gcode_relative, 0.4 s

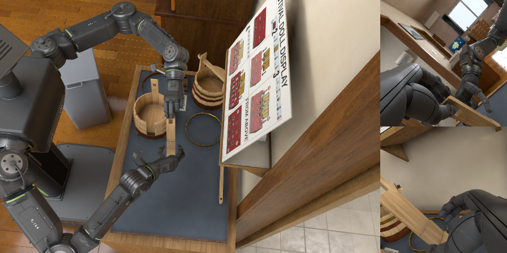R 532 -41 196, 1 87 -49, 100 2 6, 43, tips 12 12 105, 20 67 105, 6 67 106, -8 34 55, -18 33 48. L 521 34 302, 8 -52 -85, 2 85 -52, 3, tips 13 -30 104, 20 -46 105, 5 -45 105, -8 -34 49, -18 -34 44. Base. Camera 571 -463 1183, 2 46 -89, 99 8 6

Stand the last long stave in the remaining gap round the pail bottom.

T1 G91 G1 X-0.2 Y-45.2 Z16.6 A0.0 B0.0 C0.0 S42.6
T1 M100 (little) 0.0 -0.1 1.0
T2 G91 G1 X-13.0 Y6.1 Z10.6 A4.6 B0.9 C0.0 S0.0
T2 M100 (ring) 0.1 -0.9 -0.9
